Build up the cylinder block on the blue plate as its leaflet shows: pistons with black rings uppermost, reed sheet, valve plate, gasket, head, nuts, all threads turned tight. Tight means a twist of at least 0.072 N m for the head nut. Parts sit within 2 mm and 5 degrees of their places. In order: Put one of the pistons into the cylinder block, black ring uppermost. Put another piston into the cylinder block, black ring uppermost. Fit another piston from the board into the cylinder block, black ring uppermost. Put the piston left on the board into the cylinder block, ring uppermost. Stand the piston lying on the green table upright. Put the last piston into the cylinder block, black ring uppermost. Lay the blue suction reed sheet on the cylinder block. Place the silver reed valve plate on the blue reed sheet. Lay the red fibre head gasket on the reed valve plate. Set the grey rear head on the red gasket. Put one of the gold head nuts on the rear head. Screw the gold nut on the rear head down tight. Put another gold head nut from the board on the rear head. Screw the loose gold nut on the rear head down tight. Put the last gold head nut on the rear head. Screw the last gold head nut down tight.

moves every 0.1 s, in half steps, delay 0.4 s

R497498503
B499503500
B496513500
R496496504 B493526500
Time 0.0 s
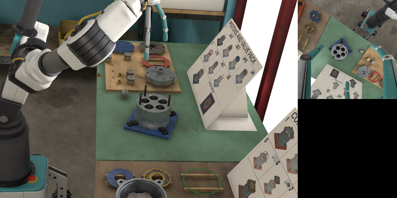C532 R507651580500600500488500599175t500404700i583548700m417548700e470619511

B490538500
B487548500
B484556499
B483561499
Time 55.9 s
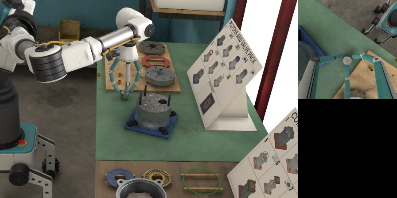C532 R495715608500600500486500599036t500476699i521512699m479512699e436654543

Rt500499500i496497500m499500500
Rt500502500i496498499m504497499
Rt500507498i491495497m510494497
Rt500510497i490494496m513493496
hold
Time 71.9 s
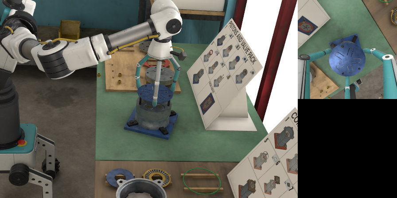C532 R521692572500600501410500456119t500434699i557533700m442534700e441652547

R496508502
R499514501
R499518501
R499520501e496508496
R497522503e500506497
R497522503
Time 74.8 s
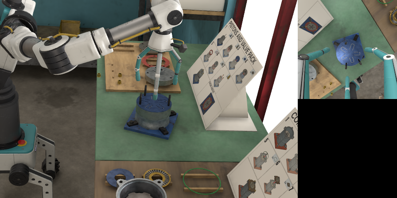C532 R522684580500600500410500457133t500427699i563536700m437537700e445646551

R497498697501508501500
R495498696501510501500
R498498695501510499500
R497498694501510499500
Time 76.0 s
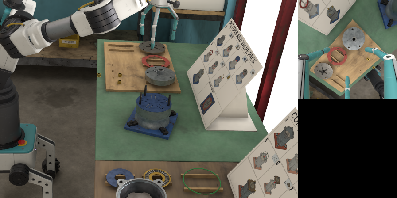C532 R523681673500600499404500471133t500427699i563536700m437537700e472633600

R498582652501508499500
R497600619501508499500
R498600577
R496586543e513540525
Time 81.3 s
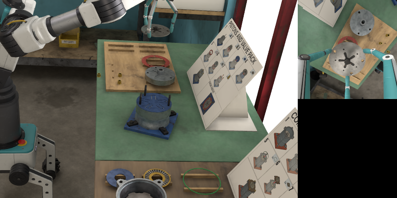C532 R522681678500600501400500491117t500435699i556533699m444533700e473631606

R495494312497514500500e442526377
R495494312499514501500e441530387
R495494312500514500500e438530395
R494494313500512500500e436530404
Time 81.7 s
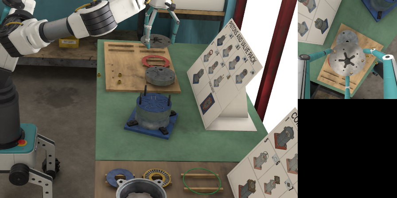C532 R522680644500600500400500499117t500435699i556533699m444533700e466634583

R494494313500512500500e439530415
R494494313497512500500e443530426
R495496315497514500500e447530436
R496500326497512500500e454528447
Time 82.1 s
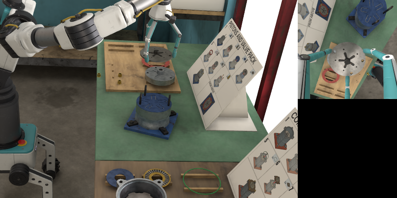C532 R522681618500600501400500505117t500435699i556533699m444533700e456639565

R495506344499512501500e458524457
R494518381e469526466
R495530422m525488499
R497530459
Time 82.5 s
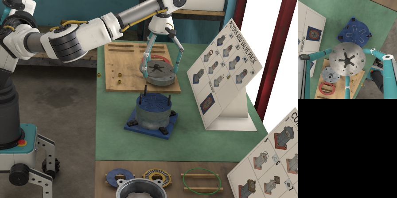C532 R522681586500600501401500513117t500435699i556533699m444533700e446643554

R496526483
R497516494499500499500
R497508500
hold
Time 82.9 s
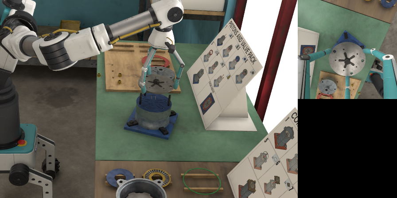C532 R521685573499600501401499515117t500435699i556533699m444533700e442647549

hold
hold
hold
hold
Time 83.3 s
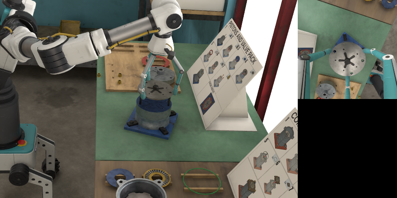C532 R521688572500600500401500515117t500435699i556533699m444533700e441648548

hold
R494496503
R494498503
R496500504
R497502503
R497502503
R496502502
R496504502
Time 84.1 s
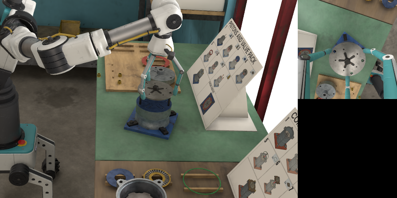C532 R521689572500600500401500515117t500435699i556533699m444533700e441649548

R496506502
R497508503
R497508503i474486499m525486499
R497510503
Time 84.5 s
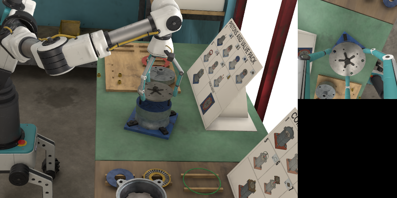C532 R521690572500600500401500515117t500435699i556533699m444533700e441649547

R497510503
R496510502
R496508502
R496508502
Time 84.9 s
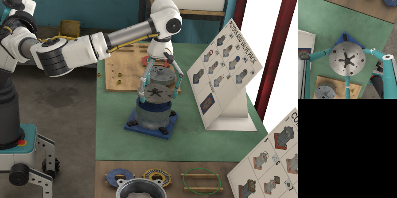C532 R521692572500600500401500515117t500435699i556533699m444533700e441650547

R497508503
R497508503
R497508503
R497508503
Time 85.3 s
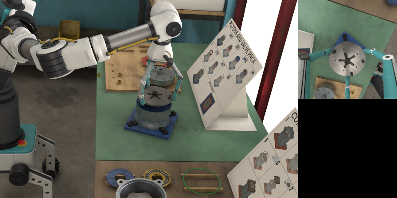C532 R521695572500600500401500515117t500435699i556533699m444533700e440652546

R497508503
R497508503
R496508502
R496508502
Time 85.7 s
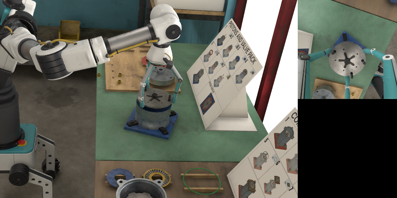C532 R521697572500600500401500515117t500435699i556533699m444533700e440652546

R496508502
hold
R497502503m525488499
R497494503
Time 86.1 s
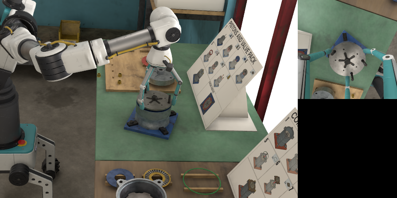C532 R521699572500600500401500515117t500435699i556533699m444533700e440654545

hold
hold
hold
hold
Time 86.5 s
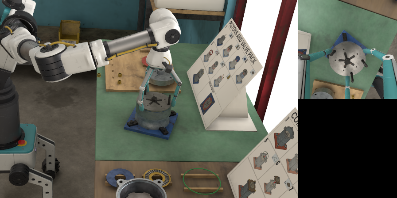C532 R521700572500600500401500515117t500435699i556533699m445533700e440654545

hold
R497498503t500510500i486492500m514493500
Rt500501500i499499500m501499500
Rt500499500i501500500m499500500
Rt500499500i501501500m499501500
Rt500498500i501501500m498501500
Rt500498500i501501500m498501500
Rt500494500i505503500m494503500
hold
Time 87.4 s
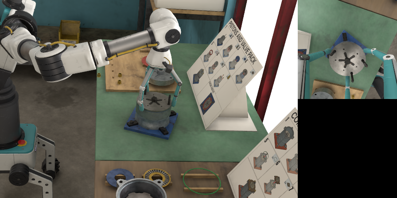C532 R521700572500600500401500515124t500432699i559534699m442535699e440654545

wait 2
R496486502m499500500
R496468502
R496438504t500501500m500499500
R499406510
R500394538
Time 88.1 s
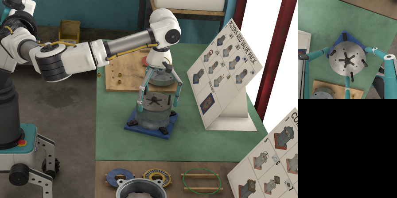C532 R521700572500600500401500515134t500426699i564537699m437537700e440654545

R501410588500498500500
R503440637500496500500e548456554
R504468671499494501500
R505486685
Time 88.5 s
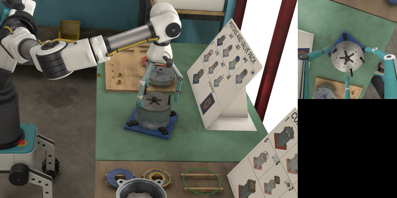C532 R521691573500600500401500516133t500427699i564537699m437536700e442649548

R504494690500494500500
R505498691
R504498690501496499500e564472590
R505498691501496499500
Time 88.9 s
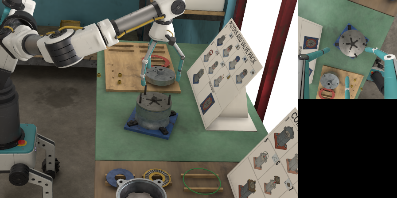C532 R522682593500600500401500513133t500427699i564537699m437536700e450642557

R504498690501496499500
R505502691501494499500
R504512690
R505526685501494501500
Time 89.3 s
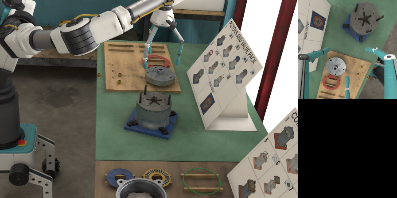C532 R524681626500600499401500511133t500427699i564537699m437536700e460638571

R505548680e551506625
R504570660501494499500e546522607
R502594629501496499500e541538580
R500600589501496499500e532546548
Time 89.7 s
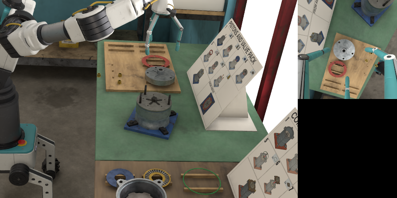C532 R525683655500600499400500508133t500427699i564537699m437536700e470635590

R498594552
R497572527
R496550513
R499532504
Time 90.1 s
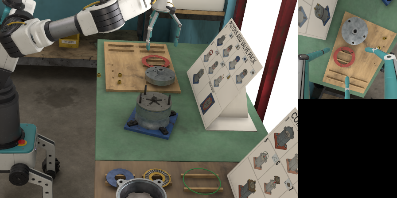C532 R526696677500600499400500506133t500427699i564537699m437536700e476639605

R499520501
hold
hold
hold
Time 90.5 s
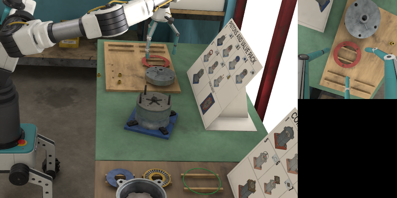C532 R526705680500600500400500505133t500427699i564537699m437536700e478643606

hold
hold
R497510500500498500500
R497522500500496500500
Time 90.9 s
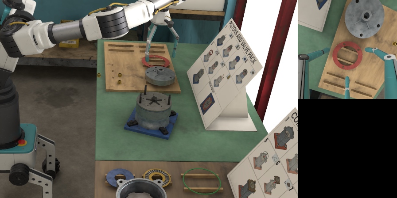C532 R526707680500600500400500505133t500427699i564537699m437536700e478644605

R497534500500494500500
R496538502500494500500
R496538502
R496532502
R499522501
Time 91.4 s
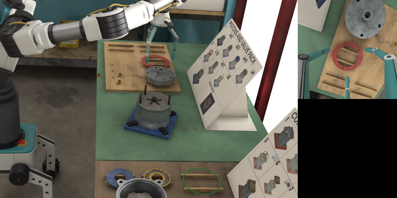C532 R526710680500600500400500503133t500427699i564537699m437536700e479645605

hold
hold
Rt500504500i497498500m502499500
Rt500506500i495497500m504498500
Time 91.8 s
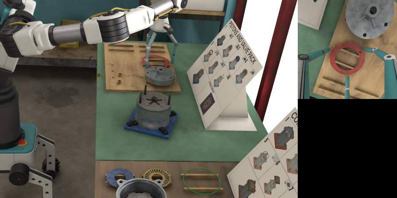C532 R526716680500600500400500502133t500427699i564537699m437536700e480648604

Rt500506500i495497500m504498500
Rt500506500i495497500m504498500
Rt500506500i495497500m504498500
Rt500501500i499499500m504497500
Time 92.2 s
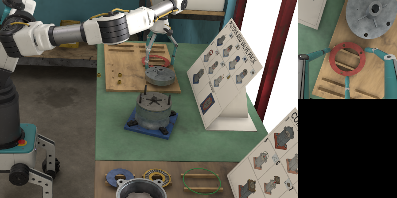C532 R526717680500600500400500502125t500432699i560535699m439535699e480648604

Rt500502500i498498500m502499500
hold
Ri497499501
hold
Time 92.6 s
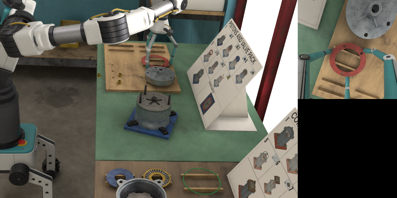C532 R526717680500600500400500502120t500435699i558533699m442533699e480648604

hold
R497478500
R497456500500502500500
R497418494500512500500
R496390486499528499500
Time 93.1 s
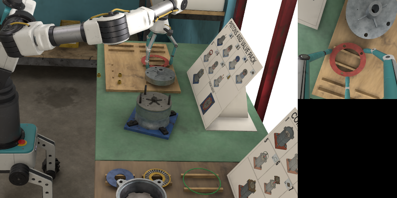C532 R526717680500600500400500502120t500436699i558534700m442534699e480648604

R495366461499550499500
R492356431499568499500e464434468
R492368393500580500500e454442437
R492392363500584500500
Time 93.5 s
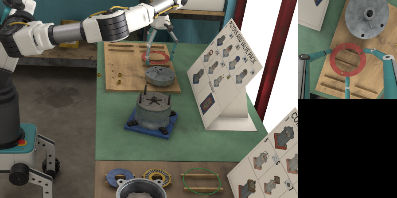C532 R526707679500600500400500507120t500436699i557534700m442534699e478644604

R491422340500586500500
R490448326500588500500
R488470319499588501500
R490486318499588501500
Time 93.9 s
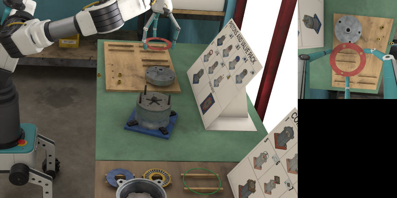C532 R526687665500600500410500544120t500436699i557534700m442534699e472634596

R488494317499586501500e440518394
R488496317499586501500e434518400
R488496317497588500500
R488498317497588500500
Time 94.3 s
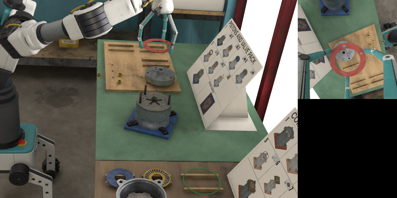C532 R524681634500600500446500584120t500436699i557534700m442534699e462634578

R490498318497588500500
R488498319499586501500
R490504332500578500500
R490512353500566500500e458526454
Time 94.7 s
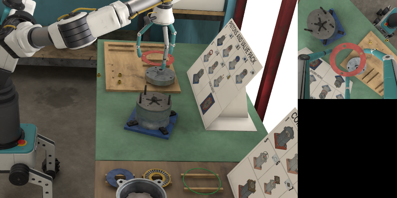C532 R523680605500600500490500599120t500436699i557534700m442534699e452637562

R492528393497546500500
R492536431
R496536466
R496530486
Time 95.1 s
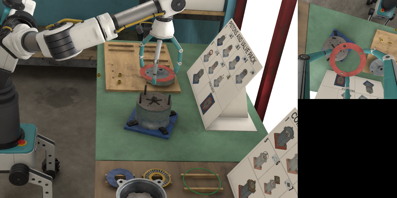C532 R522682579500600501531499595120t500436699i557534700m442534699e443641552

R498518496
R496510502
R497504503
hold
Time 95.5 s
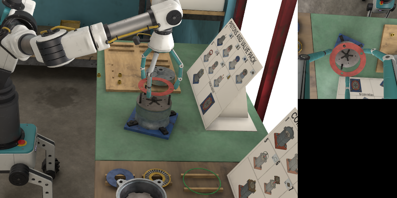C532 R521687572500600500538500593120t500436699i557534700m442534699e440644549

hold
hold
hold
R497500500
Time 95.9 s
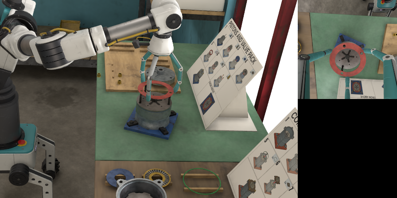C532 R521689572500600499538501593120t500436699i557534700m442534699e440645548

R496502499
R496506499
R496508499
R497508500
R497506503
R497506503
R497506503
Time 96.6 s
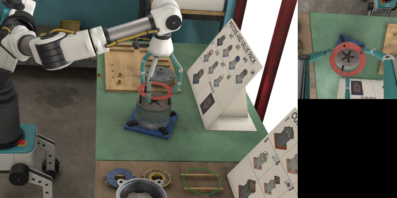C532 R521690572500600499538501593120t500436699i557534700m442534699e439646548

R497506503
hold
hold
hold
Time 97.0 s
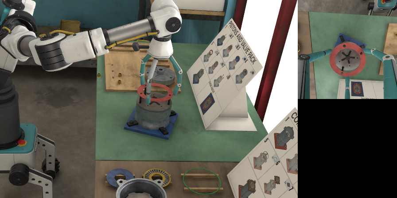C532 R521691572500600499538501593120t500436699i557534700m442534699e439646548

hold
R497498500
R497502500
R497508500
R497516503
R497520503
R497522503
